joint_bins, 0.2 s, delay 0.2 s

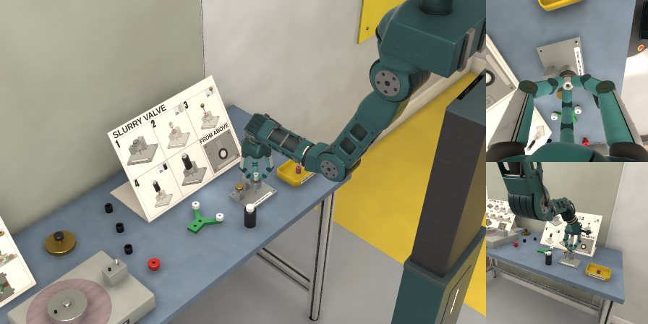R joints 0 15 77 -31 -66 -126, 515 -54 95, 0 0 -100, -67 74 0, 13, tips 0 -14 152, 14 8 152, -11 7 152. Torso joints 835. Base. Camera -454 1200 1497, 48 -59 -65, -78 -63 0

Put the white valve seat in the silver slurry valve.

128 128 128 128 128 128 20 128 119 132 140 134 134 116 134 134 128 128 128 128
